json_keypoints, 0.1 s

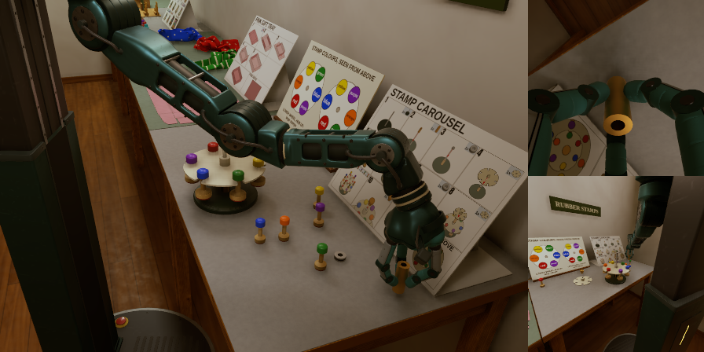R 639 -294 906, 0 0 -100, -76 65 0, 17, tips 0 -16 152, 15 8 152, -15 9 152. Base. Camera 365 -895 1451, 3 87 -49, 100 -2 2
{"arm": {"points": [639.3, -294.6, 1025.8, 653.0, -306.1, 905.7, 625.0, -282.4, 905.9], "thumb": [0.0, -15.6, 151.5], "index": [14.6, 8.4, 151.9], "middle": [-15.1, 8.7, 151.7]}, "base": [0.0, 0.0, 0.000]}

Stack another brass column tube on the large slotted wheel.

{"arm": {"points": [639.3, -294.7, 1028.3, 647.1, -301.2, 908.3, 630.7, -287.3, 908.4], "thumb": [0.0, -9.1, 149.0], "index": [5.6, 3.4, 147.4], "middle": [-6.1, 4.2, 147.7]}, "base": [-0.3, 0.0, 0.000]}
